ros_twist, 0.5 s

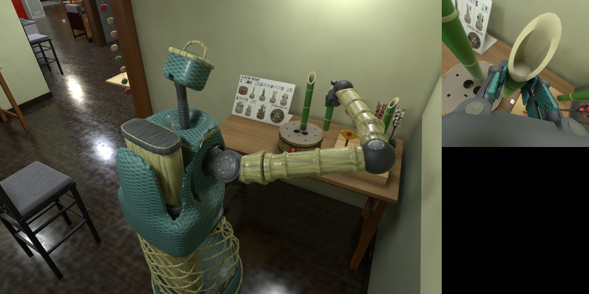R 825 -352 287, 67 34 -66, 45 -89 0, 36. Base. Camera -629 -738 1020, 62 51 -59, 61 -79 -3

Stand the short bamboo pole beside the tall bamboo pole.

twist: {linear: {x: -0.097, y: 0.166, z: -0.022}, angular: {x: 0.00, y: 0.00, z: 0.00}}
gripper: {position: 0.026}
cmd_vel: {linear: {x: 0.000, y: 0.000}, angular: {z: 0.000}}
